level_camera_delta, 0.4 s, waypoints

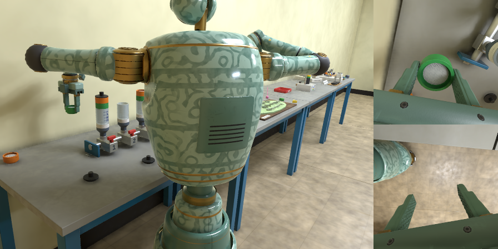R 323 225 1387, 0 100 0, 34 0 94, 73. L -500 356 1275, 0 100 -1, 88 0 -48, 55. Base. Camera 542, 2 30 95, 100 -5 0

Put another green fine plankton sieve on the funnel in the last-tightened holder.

R500500500500500500500 L612432560501501499496 B500500500
